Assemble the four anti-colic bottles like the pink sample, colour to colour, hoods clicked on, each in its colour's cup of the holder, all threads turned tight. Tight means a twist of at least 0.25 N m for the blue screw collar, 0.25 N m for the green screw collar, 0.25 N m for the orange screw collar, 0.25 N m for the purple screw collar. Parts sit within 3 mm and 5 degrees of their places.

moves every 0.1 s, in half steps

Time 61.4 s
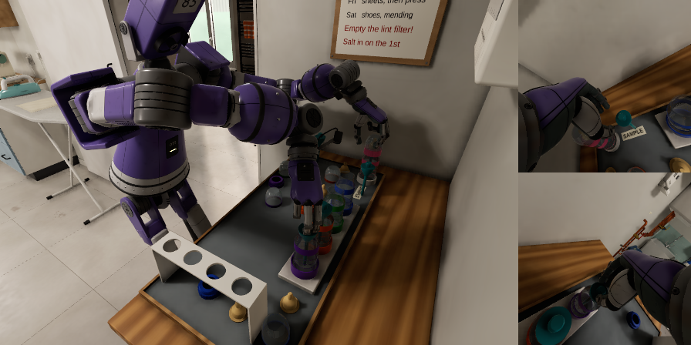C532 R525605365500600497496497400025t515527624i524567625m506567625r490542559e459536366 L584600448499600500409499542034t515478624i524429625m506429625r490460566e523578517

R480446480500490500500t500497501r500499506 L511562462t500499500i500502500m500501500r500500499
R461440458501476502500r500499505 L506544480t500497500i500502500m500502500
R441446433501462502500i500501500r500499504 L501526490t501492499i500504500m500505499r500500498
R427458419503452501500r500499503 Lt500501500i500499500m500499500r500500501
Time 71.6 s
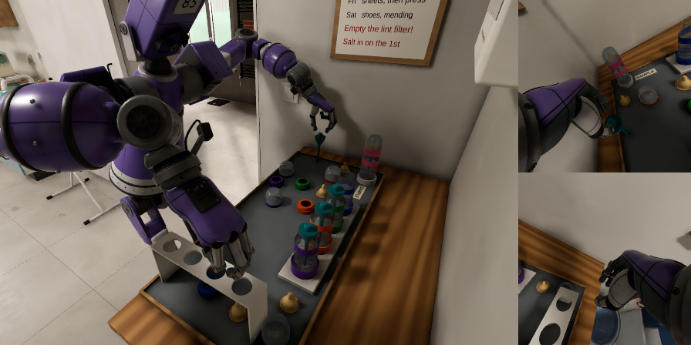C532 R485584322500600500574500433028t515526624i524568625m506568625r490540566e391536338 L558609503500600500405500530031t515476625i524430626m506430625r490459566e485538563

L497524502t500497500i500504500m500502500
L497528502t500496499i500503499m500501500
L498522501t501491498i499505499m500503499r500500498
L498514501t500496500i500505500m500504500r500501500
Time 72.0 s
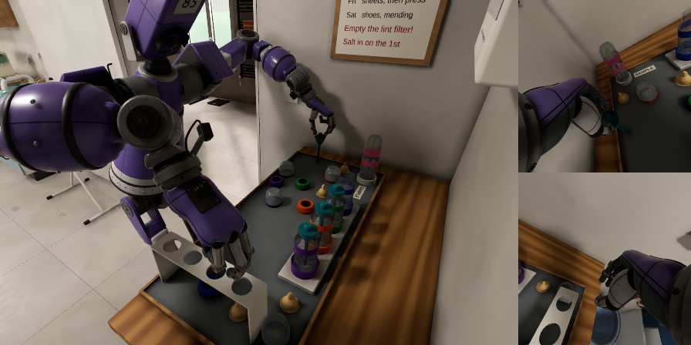C532 R485584322500600500574500433028t515526624i524568625m506568625r490540566e391536338 L557613503500600500405500530024t515472624i524434625m506432625r490459566e486539563

Lt500492500m500509500r500500501
Lt500495501i500504500m500510501
Lt500498500i500506499m500504500
Lt500499499i500502499m500501499
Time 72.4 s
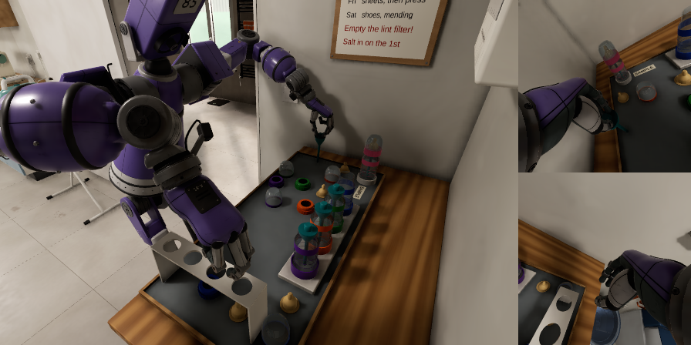C532 R485584322500600500574500433028t515526624i524568625m506568625r490540566e391536338 L557614503500600500405500530013t515468625i524439625m506439626r490459566e486539563

Lt500491497i499504499m500502498r500500498
Lt501484495i499505498m499506497r500500497
L500498500t501490497i499504499m500504498
L502482499t500491497i499505498m500506497r500500497
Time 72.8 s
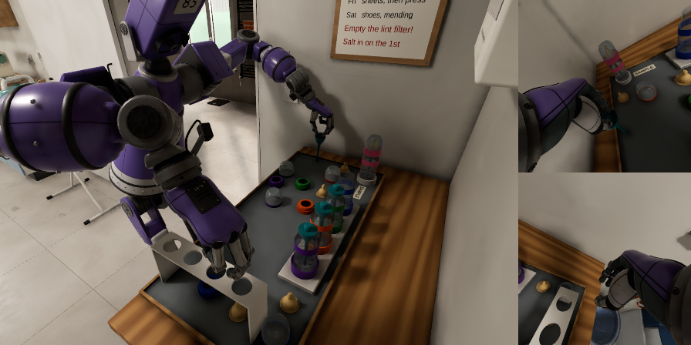C532 R485584322500600500574500433028t515526624i524568625m506568625r490540566e391536338 L557614503500600500405500530011t516465624i524440625m506438625r490459564e486539563

L502460492r500500497
L502442470i499505499
L502432447m499505498r500500497
L503430420
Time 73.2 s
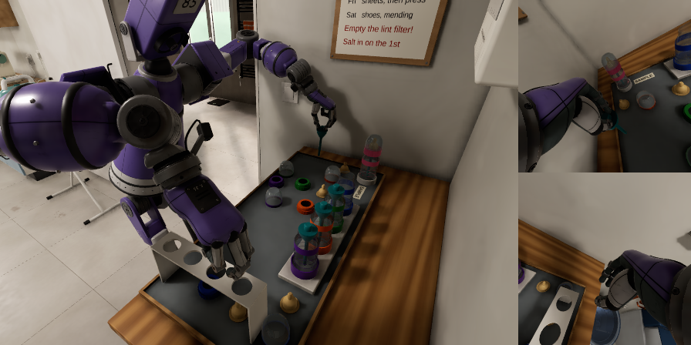C532 R485584322500600500574500433028t515526624i524568625m506568625r490540566e391536338 L558603498500600500405500530011t515466624i523441625m506439625r490459561e487540562

L506432401t500490497m500506498r500499497
L507440389t501488496i499506498r500499497
L506446387t501486496i499507498m500507498e609632407
L505448385t501485495m499508497r500499498e607606377
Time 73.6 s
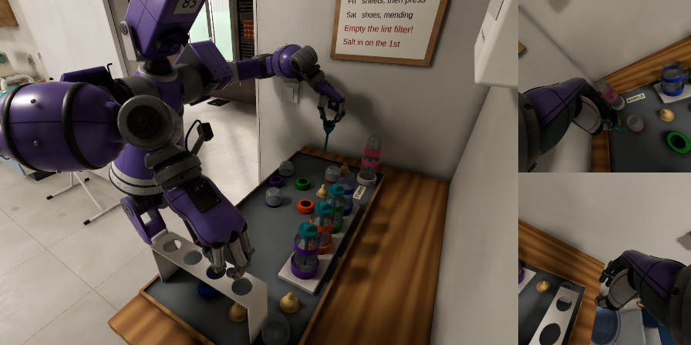C532 R485584322500600500574500433028t515526624i524568625m506568625r490540566e391536338 L559590476500600499405500530011t515466623i523441625m506439625r490458557e506563550

L505448381e597564362
L504452379t501486495i499507497r500499499
L504452384
L503454382t500491497i499504498m500505497e551474380
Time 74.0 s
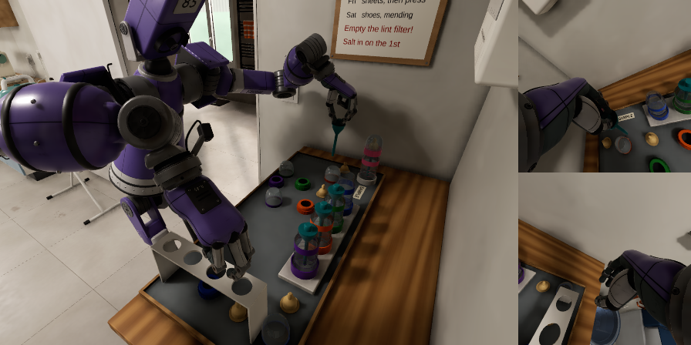C532 R485584322500600500574500433028t515526624i524568625m506568625r490540566e391536338 L560580452500600500405500530010t515465623i524441625m505439625r490457556e523571522

L505462381e538450395
L506474380m501506498e526454396
L505494385t500489497i499506499e515478400
L504546417t500487495i499507498m500507497
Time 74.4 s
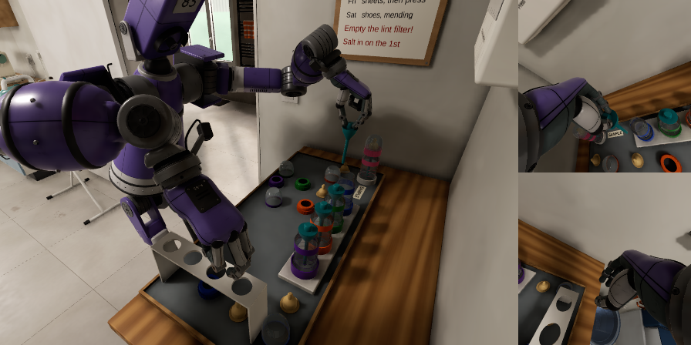C532 R485584322500600500574500433028t515526624i524568625m506568625r490540566e391536338 L561574427499600501405499530011t515465624i523441625m506438625r490457556e529563499

L502592458t500486496m499508497
L501612487t501486495
L499604498t500491498i499504499m500505498
L501580502
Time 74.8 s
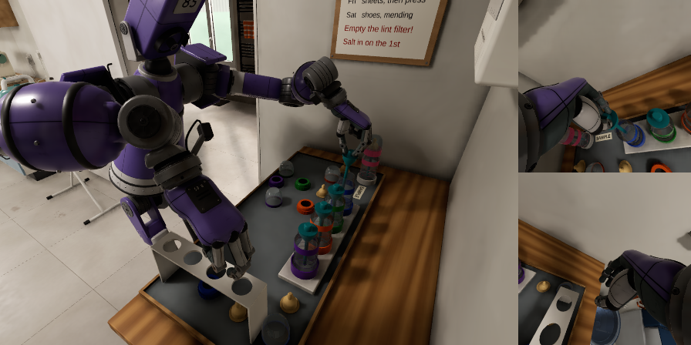C532 R485584322500600500574500433028t515526624i524568625m506568625r490540566e391536338 L561591421500600500405500530010t515465624i524442625m506439625r490457556e528573499

L500558500
L500530500
hold
hold
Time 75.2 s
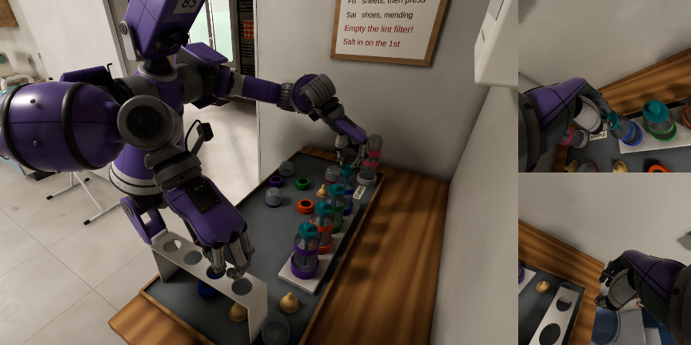C532 R485584322500600500574500433028t515526624i524568625m506568625r490540566e391536338 L561601422500600500405500530011t515466624i523441625m506439625r490457556e526577500

hold
L500500500496500500500
L500500500494500502500
L500504500
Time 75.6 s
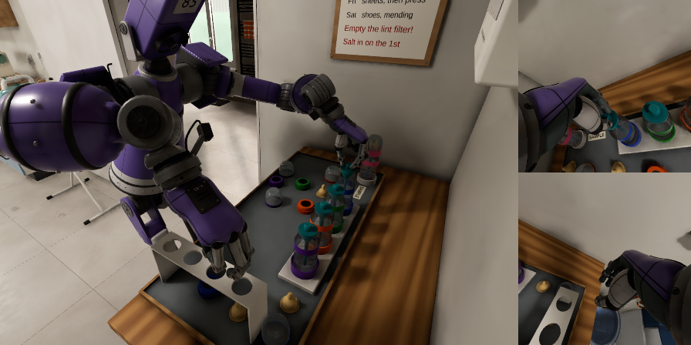C532 R485584322500600500574500433028t515526624i524568625m506568625r490540566e391536338 L561601421499600497405500530011t515466624i523441625m506439625r490457556e526577501

L500508500498500501500
L500512500e500500507
L500514500
L501516502
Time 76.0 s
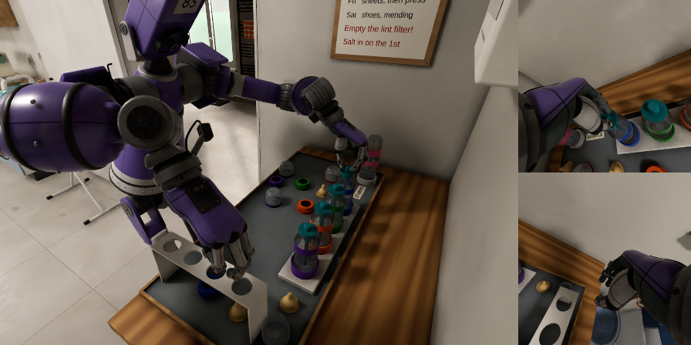C532 R485584322500600500574500433028t515526624i524568625m506568625r490540566e391536338 L561604421499600497405500530011t515466624i523441625m506439625r490457556e526578502

L500520500
L500524500
L500532500t501488496m500506498
L501536502t501487495i499505498m500506498
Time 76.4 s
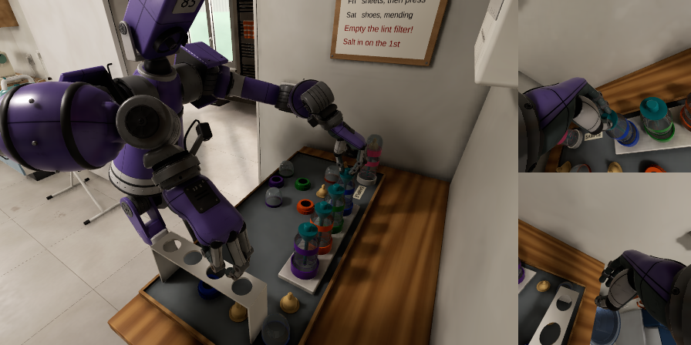C532 R485584322500600500574500433028t515526624i524568625m506568625r490540566e391536338 L561607421500600496405501530010t515466624i523442625m506439625r490457556e526579503

L501534502t501485495i499506498m500507498
L500528500t502485495m500507497
hold
hold
hold
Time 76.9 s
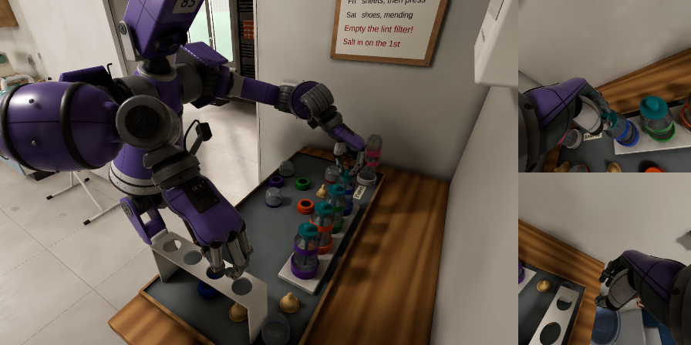C532 R485584322500600500574500433028t515526624i524568625m506568625r490540566e391536338 L561607421500600496405501530010t515465623i524442625m506439624r490457556e525580503

hold
hold
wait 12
L500520500t501490497i499504498m500505498
L500512500t500497499i500501499m500502499
